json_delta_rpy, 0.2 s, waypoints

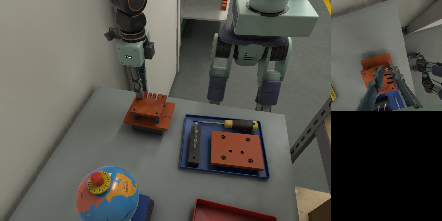R 406 -409 114, 1 -1 -100, -99 10 -1, 21. Base. Camera 902 -241 589, -65 -12 -75, -14 99 -3

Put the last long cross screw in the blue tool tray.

{"arm": {"position": {"x": 0.1, "y": 0.2, "z": 0.7}, "rotation": {"roll": -0.1, "pitch": 0.4, "yaw": 0.3}, "grip": 0.00}, "base": {"forward": -0.4, "left": -0.1, "turn_left": 0.0}}
